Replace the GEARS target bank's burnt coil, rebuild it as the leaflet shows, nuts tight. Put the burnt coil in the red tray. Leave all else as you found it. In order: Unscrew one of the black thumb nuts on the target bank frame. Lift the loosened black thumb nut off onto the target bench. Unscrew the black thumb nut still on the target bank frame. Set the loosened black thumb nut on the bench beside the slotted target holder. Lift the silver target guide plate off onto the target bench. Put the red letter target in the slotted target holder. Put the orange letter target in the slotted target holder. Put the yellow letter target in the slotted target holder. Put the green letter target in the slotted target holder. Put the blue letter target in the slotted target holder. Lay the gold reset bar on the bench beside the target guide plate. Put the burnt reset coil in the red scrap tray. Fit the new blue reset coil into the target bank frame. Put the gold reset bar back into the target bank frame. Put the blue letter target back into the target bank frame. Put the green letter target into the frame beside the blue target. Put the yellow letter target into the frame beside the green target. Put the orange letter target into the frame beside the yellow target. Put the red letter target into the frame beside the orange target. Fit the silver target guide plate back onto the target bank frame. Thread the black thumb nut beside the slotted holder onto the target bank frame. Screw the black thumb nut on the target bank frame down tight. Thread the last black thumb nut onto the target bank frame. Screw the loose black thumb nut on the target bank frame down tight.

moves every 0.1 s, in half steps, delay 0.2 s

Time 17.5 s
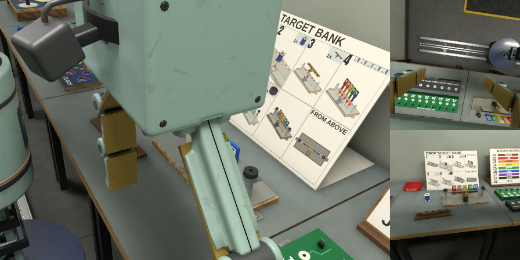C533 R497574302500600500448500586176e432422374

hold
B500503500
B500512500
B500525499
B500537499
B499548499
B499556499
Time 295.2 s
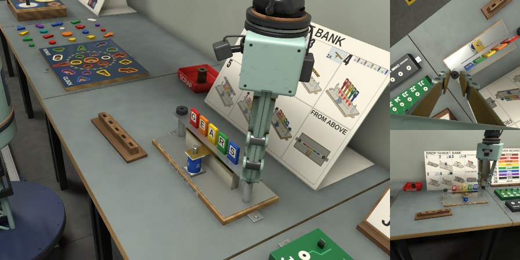C533 R532605376500600500510500599032e446459430

R500500500500414500500
R500500500500414500500
R500500500500414500500
R500500500500414500500
R500500500500414500500
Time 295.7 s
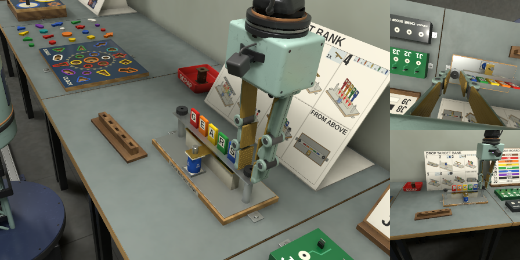C533 R532605377500600500438500578032e446459430

R500500500500414500500
R500500500500414500500
R500500500500414500500
R500500500500414500500
R500498500500414500500
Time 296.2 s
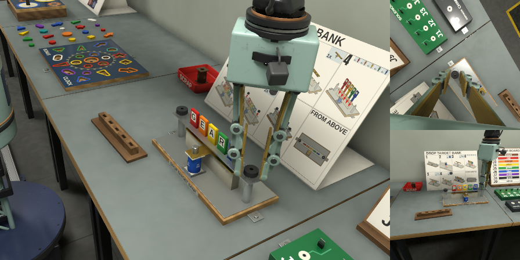C533 R532605377500600500401500513032e446459430

R500500500500414500500
R500500500500414500500
R500500500500420500500
R500500500500448500500
R500500500
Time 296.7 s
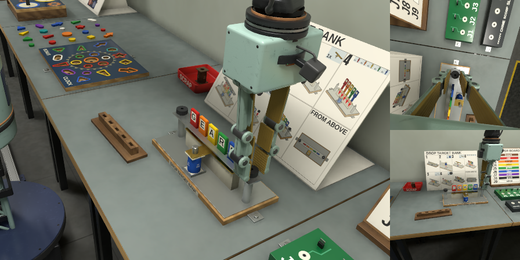C533 R532605377500600500420500440032e446459430

hold
R500500500500502500468
hold
hold
hold
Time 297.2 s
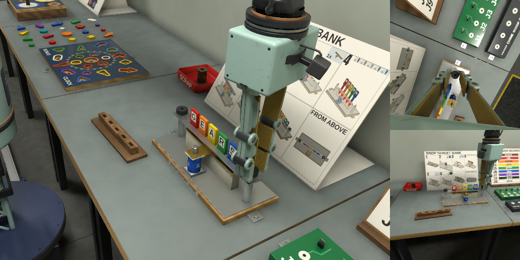C533 R532605377500600500430500428031e446459430

hold
hold
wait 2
R502500499500534500500
R502500499500568500500
R502500499500586500500
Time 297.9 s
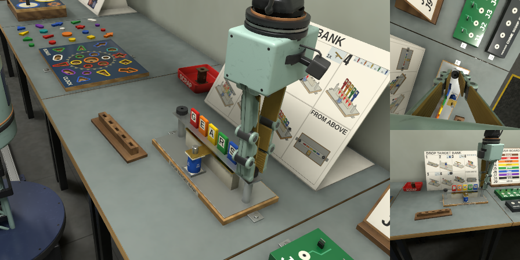C533 R532605377500600500429500429024e446459430

R500500500500586500500
R500500500500588500500
R500500500500588500500
R500500500500586500500
R500500500500586500500
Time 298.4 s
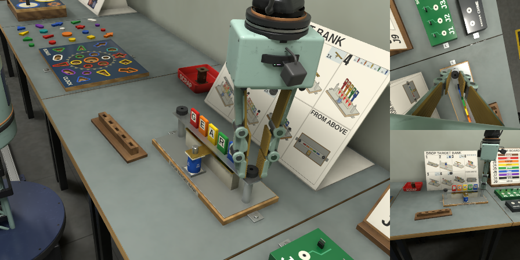C533 R532605377500600500400500498024e446459430

R500500500500586500500
R500500500500586500500
R500500500500586500500
R500500500500586500500
R500500500500586500500
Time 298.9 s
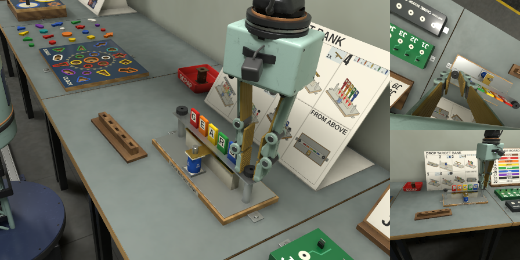C533 R532605377500600500427500568024e446459430

R500500500500586500500
R498500501500586500500
R498500501500586500500
R498500501500586500500
R498500501500588500500
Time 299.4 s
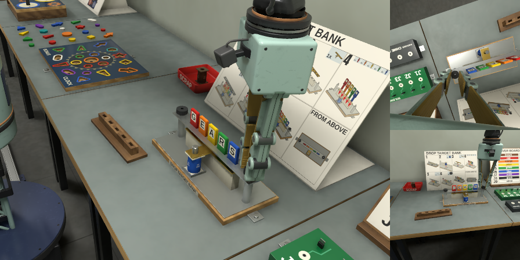C533 R532605376500600500495500600024e446459430

R499500502500586500500
R499500502500586500500
R499500502500586500500
R499500502501586502500
R499500502501586502500
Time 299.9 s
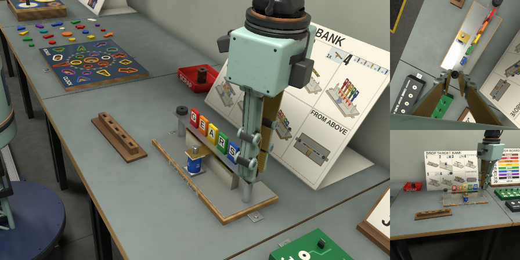C533 R532605376500600500567500574024e446459430

R499500502500586500500
R499500502500586500500
R501500502501588502500
R501500502502588501500
R501500502502586499500
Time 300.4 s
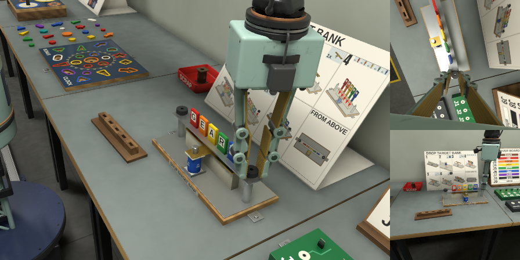C533 R532605376500600499600500506024e446459430

R501500502500586500500
R501500502500586500500
R501500502500586500500
R501500502502586499500
R501500502500586500500
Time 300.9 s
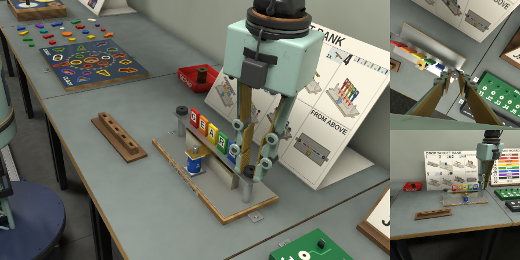C533 R532605376500600500576500435024e447459430

R501500502500586500500
R501500502500586500500
R501500502499586498500
R501498502499586498500
R501498502500576500500
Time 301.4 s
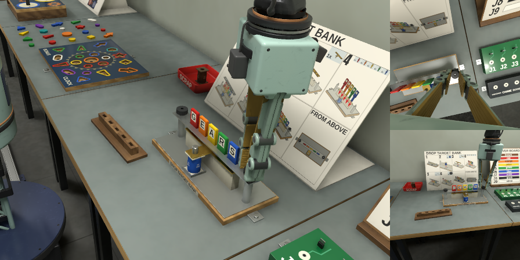C533 R532605376499600500508500400024e447459430

R502498501500546500500
hold
hold
R502498501500498500510
R501498502500498500507
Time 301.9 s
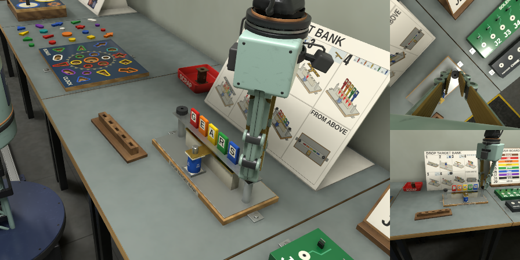C533 R532605376500600500465500406024e447459430

R500500500
hold
hold
R500500500500476500500
R500498500500442500500
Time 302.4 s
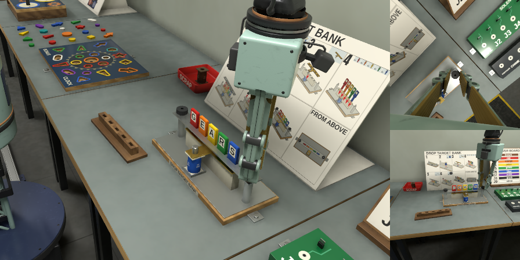C533 R532605377500600500466500406032e447459430

R500500500500420500500
R500500500500414500500
R500500500500412500500
R500500500502414499500
R500500500502414499500
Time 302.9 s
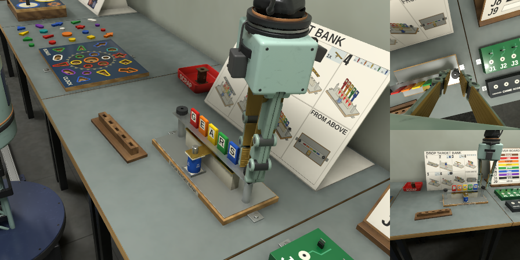C533 R532605377500600500522500402032e447459430

R500500500500414500500
R501500502500414500500
R500500500500414500500
R499500498500414500500
R500500500500414500500
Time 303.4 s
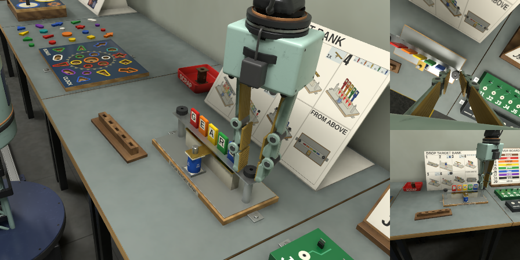C533 R532605377500600500584500446032e447459430

R500498500500414500500
R502500499500414500500
R500500500500414500500
R500500500500414500500
R500500500500414500500
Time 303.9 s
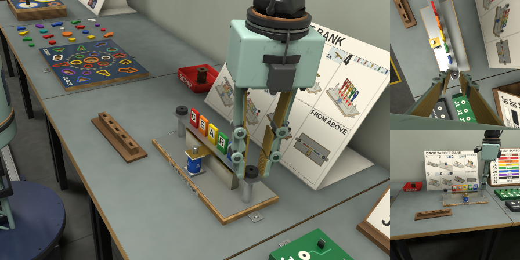C533 R532605376500600500598500520032e447459430

R500500500500414500500
R500500500500414500500
R500500500500414500500
R500500500500414500500
R500500500500414500500
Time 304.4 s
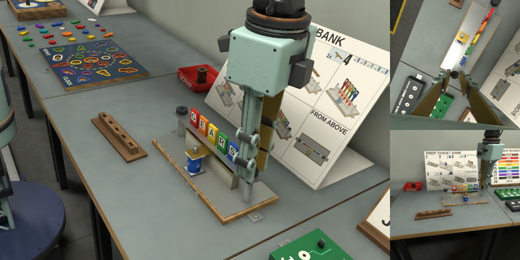C533 R532605377500600500556500583032e446459430

R500500500500414500500
R500500500500414500500
R500500500500414500500
R500500500500414500500
R500500500500414500500
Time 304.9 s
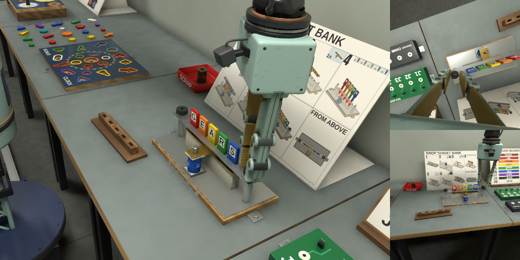C533 R532605377500600500481500598032e446459430

R500500500500414500500
R500500500500414500500
R500500500500414500500
R500500500500414500500
R500500500500414500500
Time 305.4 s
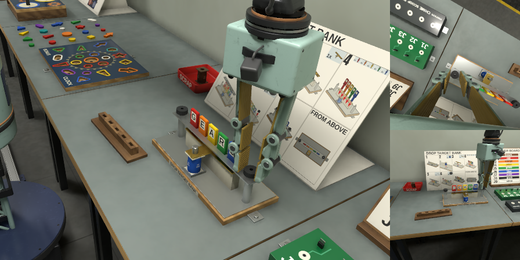C533 R532605377500600500418500557032e446459430

R500500500500414500500
R500500500500414500500
R500500500500414500500
R500500500500414500500
R500500500500414500500
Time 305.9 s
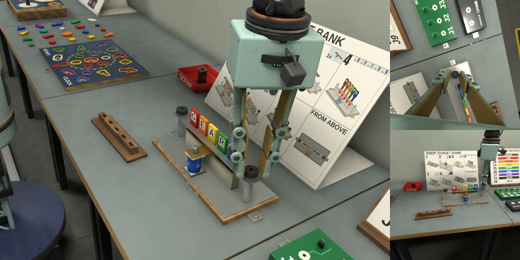C533 R532605377500600500401500483032e446459430

R500500500500418500500
R500500500500446500500
R500500500500478500500
R500500500500496500500
R500500500500500500468
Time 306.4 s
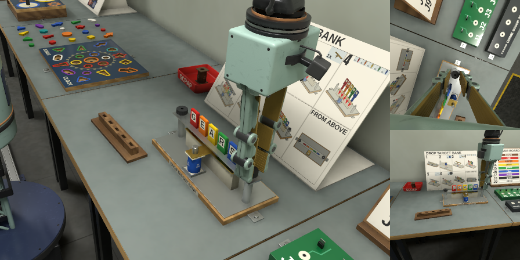C533 R532605377500600500430500428032e446459430

hold
hold
hold
hold
hold
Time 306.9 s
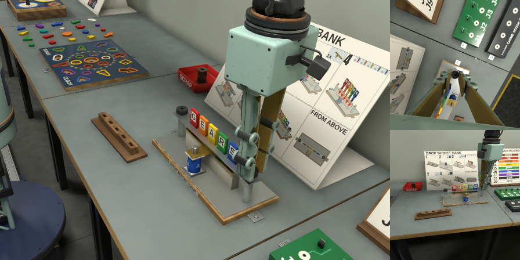C533 R532605377500600500431500428024e446459430

R500500500500536500500
R500500500500570500500
R500500500500586500500
R500500500500586500500
R500500500500586500500
R500500500500586500500
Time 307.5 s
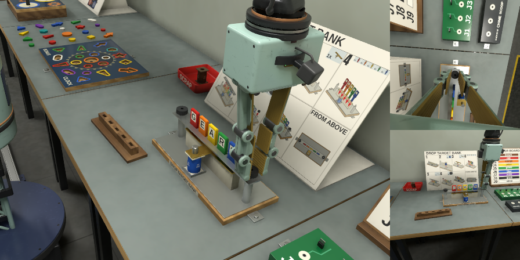C533 R532605377500600500408500460024e446459430

R500500500500586500500
R500500500500586500500
R500500500500586500500
R500500500499586498500
R500500500500586500500
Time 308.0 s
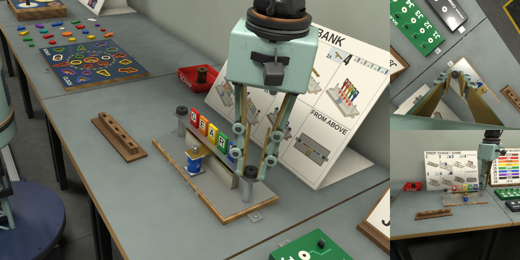C533 R532605377500600500407500536024e447459430

R500500500500588500500
R500498500498586501500
R500498500500586500500
R498498501500586500500
R498498501500586500500
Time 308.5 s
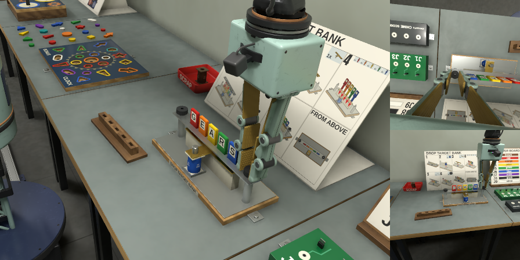C533 R532605376500600500458500591024e447459430

R498498501500586500500
R499498502500586500500
R499498502500586500500
R499498502500586500500
R499498502500588500500
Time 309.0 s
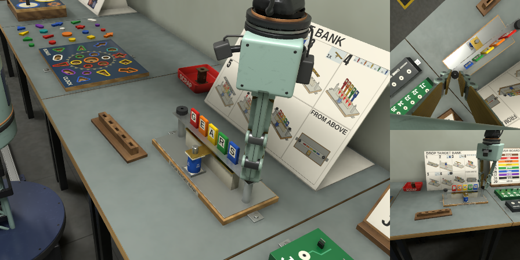C533 R532605376500600500534500594024e446459430

R499498502501588502500
R499498502501586502500
R499498502500586500500
R499498502500586500500
R501498502500586500500
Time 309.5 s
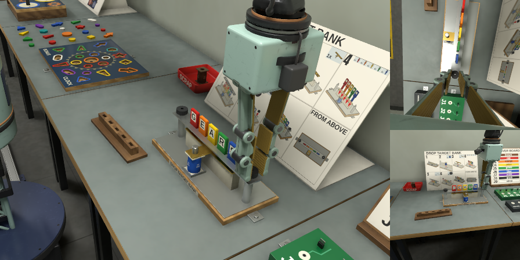C533 R532606376500600500590500543024e446459430

R501498502502586499500
R501498502502586499500
R501498502502586499500
R501498502500586500500
R501498502500586500500
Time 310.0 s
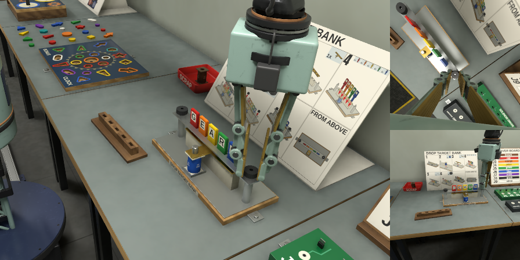C533 R532606376500600500595500468024e447459430

R501498502500586500500
R501498502502586499500
R501498502500586500500
R501498502500586500500
R501498502500586500500
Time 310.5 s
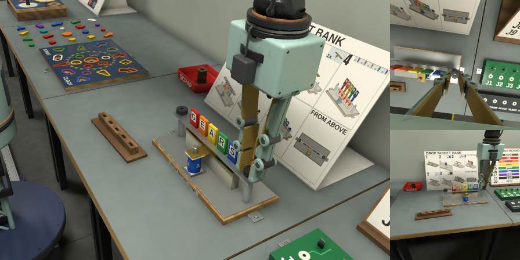C533 R532606376499600500545500411024e447459430

R501498502499586498500
R501498502499576498500
R501498502500546500500
hold
hold
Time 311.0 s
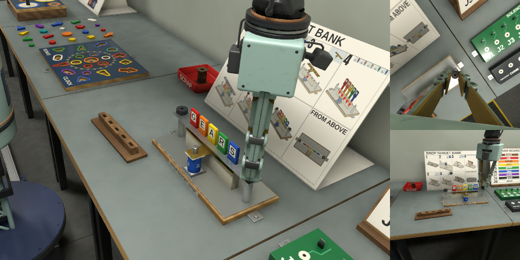C533 R531606376500600500473500404024e446459430

R502498501500500500510
R502498501500500500508
hold
R500498500
R498500499500498500500
